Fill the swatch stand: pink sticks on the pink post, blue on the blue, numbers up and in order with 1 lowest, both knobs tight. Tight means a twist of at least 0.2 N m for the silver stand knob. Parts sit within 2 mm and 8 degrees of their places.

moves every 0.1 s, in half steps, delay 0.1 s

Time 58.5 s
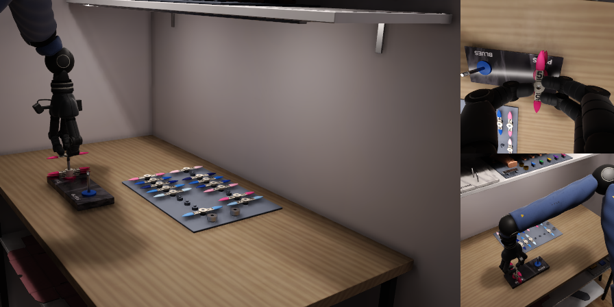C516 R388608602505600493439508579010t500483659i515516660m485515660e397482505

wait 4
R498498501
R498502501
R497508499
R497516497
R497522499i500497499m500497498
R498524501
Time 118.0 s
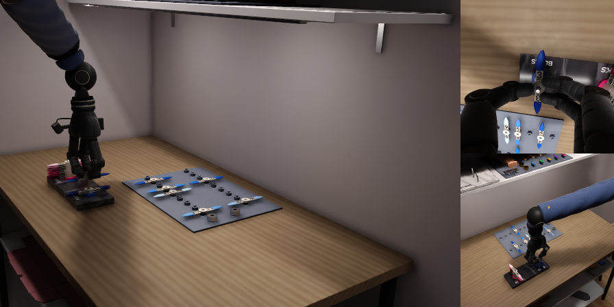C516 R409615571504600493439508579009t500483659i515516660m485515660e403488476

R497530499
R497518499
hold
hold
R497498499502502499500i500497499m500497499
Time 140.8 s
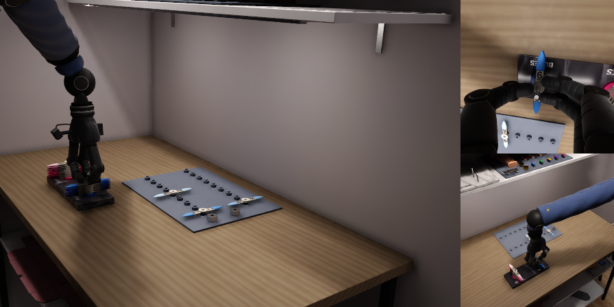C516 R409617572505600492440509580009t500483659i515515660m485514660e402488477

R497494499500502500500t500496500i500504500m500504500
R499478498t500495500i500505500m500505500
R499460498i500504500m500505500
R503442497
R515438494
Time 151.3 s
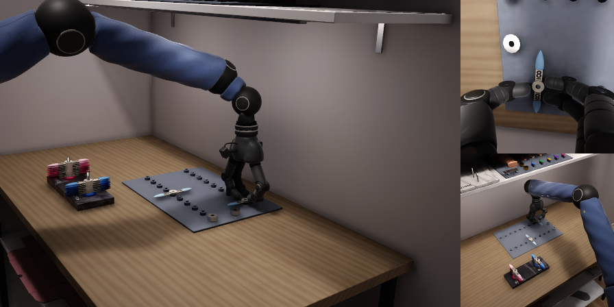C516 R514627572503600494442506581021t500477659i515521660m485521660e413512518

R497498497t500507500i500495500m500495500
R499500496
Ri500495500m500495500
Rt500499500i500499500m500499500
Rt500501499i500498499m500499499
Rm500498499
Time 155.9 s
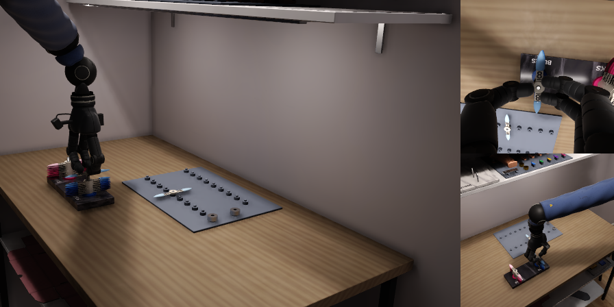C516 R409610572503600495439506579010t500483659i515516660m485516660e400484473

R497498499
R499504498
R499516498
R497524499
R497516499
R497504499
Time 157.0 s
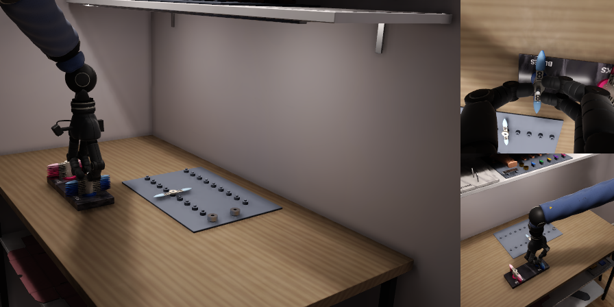C516 R409614571503600496441506580010t500483659i515516660m485516660e401487473

R497494499t500497500i500503500m500503500
R497476499t500495500i500505500m500505500
R503458501
R527452504t500497500i500503500m500503500
R556462510
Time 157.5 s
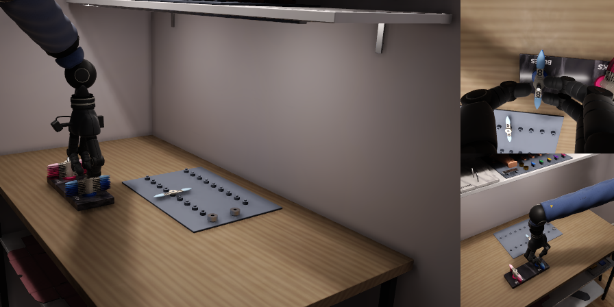C516 R411608572504600496441506581019t500478658i515520660m485520660e399484472

R584486517
R603508522
R609522522
R607528521499502498500
R602536520
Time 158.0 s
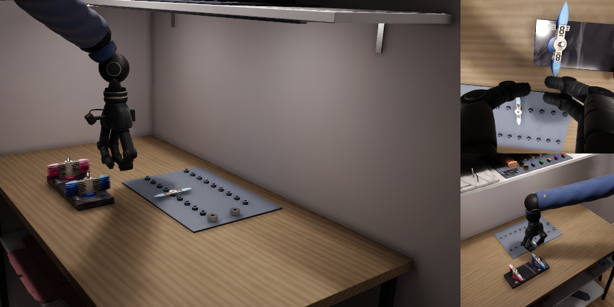C516 R435609577502600495441505581021t500478658i515521660m485521660e402487482

R600544521
R597548518e524534561
R588546517
R567536512
R544528509
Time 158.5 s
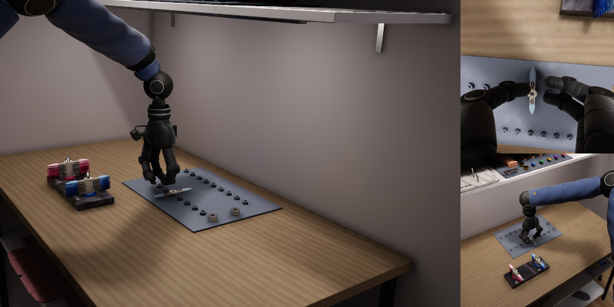C516 R461622583502600494442506581021t500478658i515521660m485521660e407494496

R521520505
R505516502
R497508499
hold
hold
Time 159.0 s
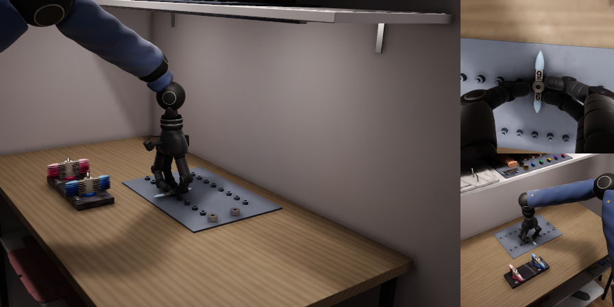C516 R464626583503600495442506581021t500478658i515521660m485521660e409497498

R497500499t500505500i500496500m500496500
R499502498t500506500i500495500m500495500
Ri500495500m500495500
R499496498500498500500t500499500i500499500m500499500
R497496499t500501499i500498499m500499499
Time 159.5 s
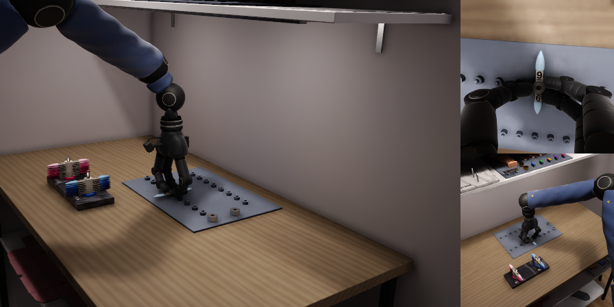C516 R464627583503600495442506581011t500483659i515517660m485516660e409497498

Rt500502499i500498499m500498499
Rt500503499i500497499
Ri500498499
R497492499m500498499
R497486499t500502499
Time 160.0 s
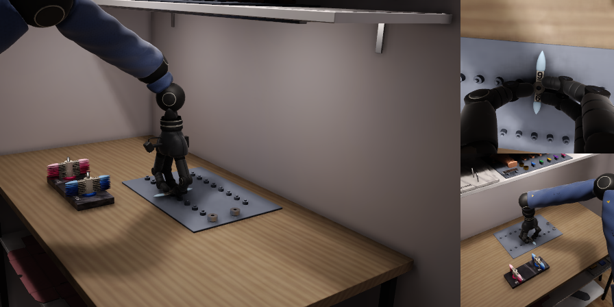C516 R464627583503600495441506581010t500483658i515516660m485516660e409497498

R497478499
R496470500i500498499
R486464497t500503499i500497499m500497499
R469460493
R444456488t500504498m500496499
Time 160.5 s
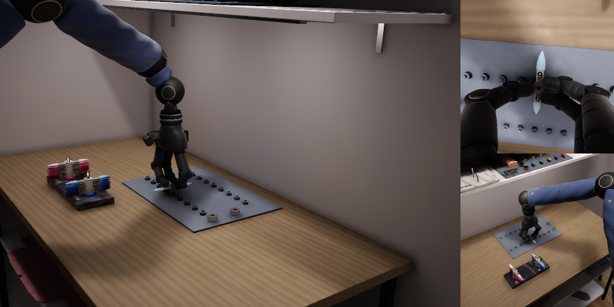C516 R462620583503600495441506581010t500483658i515515660m485516660e406493495

R423452483t500505497i500496498
R411448481t500506497m500495498
R407446483498498501500i500495498
R405450481
R402456480499498503500
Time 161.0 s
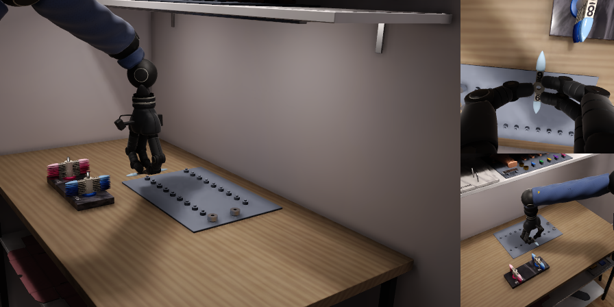C516 R440608578504600495440507580009t500483658i515515660m485516660e401485483

R400472479501498502500e485486461
R398490480
R400502479499498503500
R408506480t500505497i500496498
R432512486
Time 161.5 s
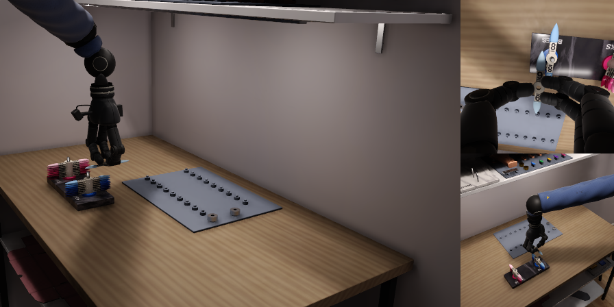C516 R415605573504600495439506579009t500483658i515515660m485516660e398483473

R456514491
R477510496
hold
hold
hold
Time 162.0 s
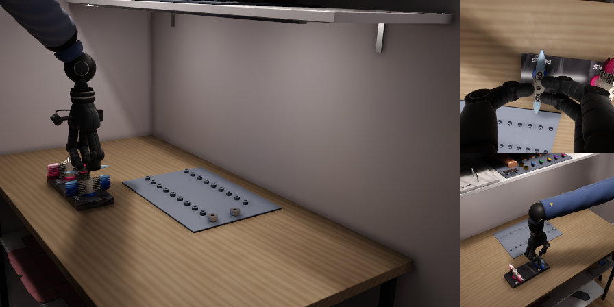C516 R409608572503600495439506579009t500483658i515515660m485515660e399483472

R497498497
R497502497
R499508498
R499512498
R497508499
hold
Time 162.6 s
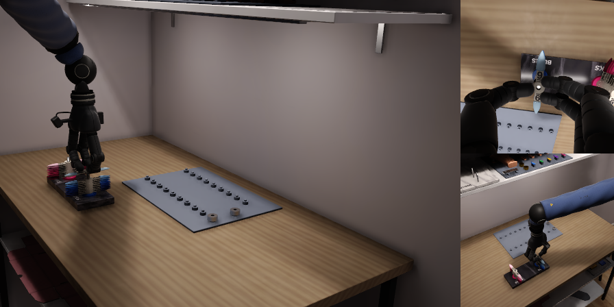C516 R409610571503600495439506579009t500483658i515515660m485515660e400485472

hold
hold
R497498499
R497502499
R497510499
R497516499
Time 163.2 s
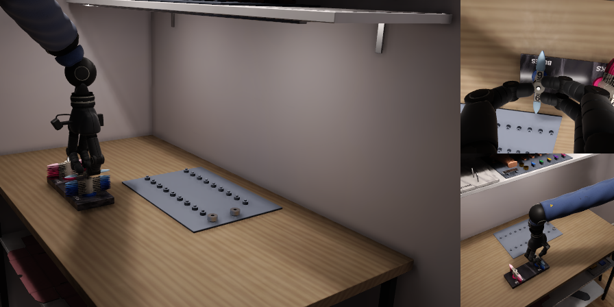C516 R409612571503600495439506579009t500483658i515515660m485515660e400485473

hold
R497504499t500504499i500497499m500498500
hold
Rt500503499i500498499m500499500
hold
R499500498
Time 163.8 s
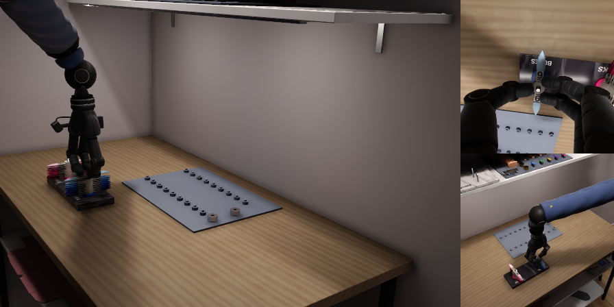C516 R409612571503600495439506579009t500483658i515515660m485515659e401486473

R499496498
R499494498
hold
R497496499
R497502499i500497499
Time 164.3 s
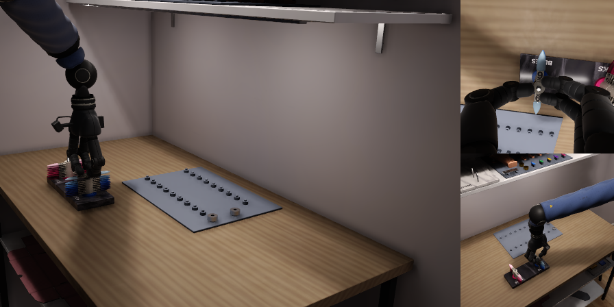C516 R409612571503600495439506579009t500484658i515516660m485515660e401486473

R497506499
R497506499
hold
R497500499
hold
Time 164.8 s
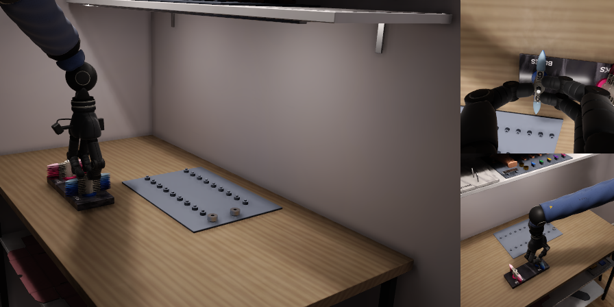C516 R409613571503600495439506579009t500484658i515516660m485515660e401486473

hold
Ri500498499
Rt500501500i500499500m500499500
Rt500499500i500501500m500501500
Rt500498500i500502500m500502500
Rt500496500i500504500m500504500
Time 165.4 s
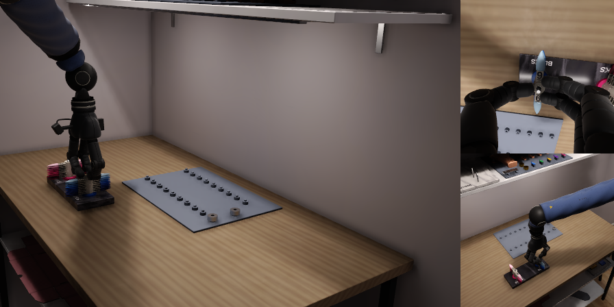C516 R409614571503600495439506579010t500483658i515516660m485516660e401487473

Rt500495500i500505500m500505500
Rt500493500i500509500m500507500
Rt500494500
Ri500504500m500504500
hold
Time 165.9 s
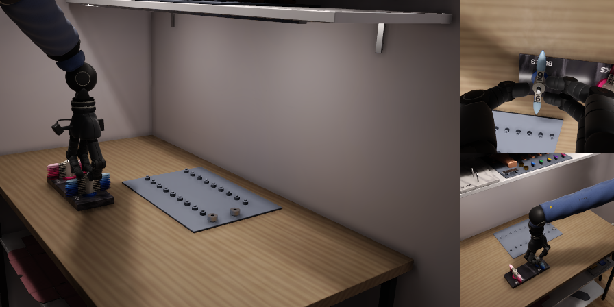C516 R409614571503600495439506579026t500475658i515524660m485523660e401487473

hold
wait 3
R497496499500496500500t500499500i500502500m500502500
R497496499500494500500
hold
R497494499
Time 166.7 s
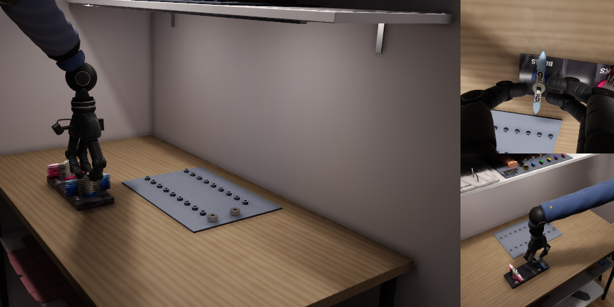C516 R409614571503600495437506577030t500473658i515526660m485526660e401486473

R497480499500502500500
R503464497502506499500
R528460489505504502500
R556470478509498507500
R582490468507472506500e507520457
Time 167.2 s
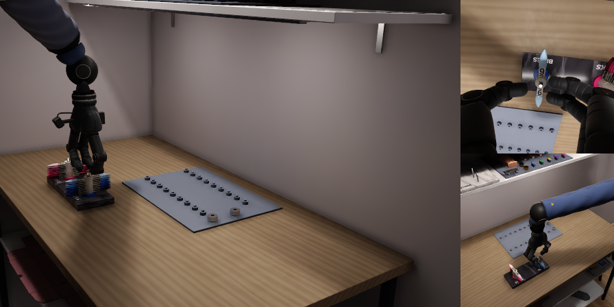C516 R415607569501600499438502579031t500473658i515526660m485526660e401487466

R596506465503444503500e499504481
R598512466499428498500e497494499
R596514465499426498500e498496507
R598516464499428498500
R599516463499428498500
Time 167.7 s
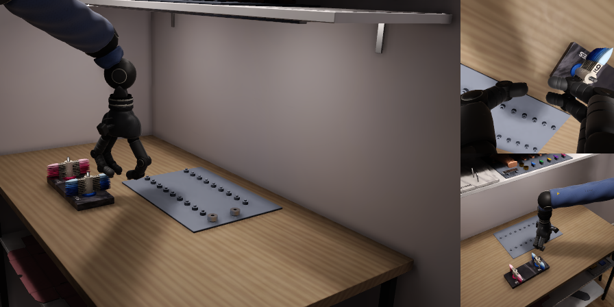C516 R441611561498600500405498531031t500473658i515526660m485526660e400487464

R599516463500426496500
R598516464500426496500
R599516463501428497500
R599516463499428498500
R599518463499426496500
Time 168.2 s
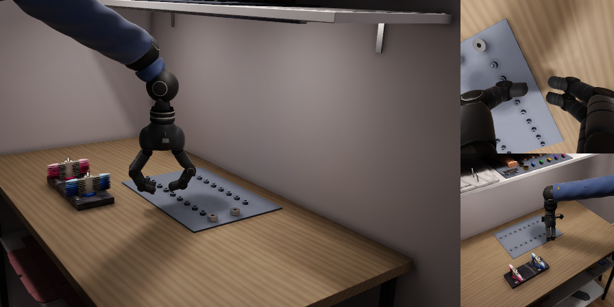C516 R465616553498600500404498473031t500473658i515526660m485526660e400486472

R596516465500426496500e509504557
R592514466501426497500
R585514469501428497500
R560520479501428497500
R534522487501432497500
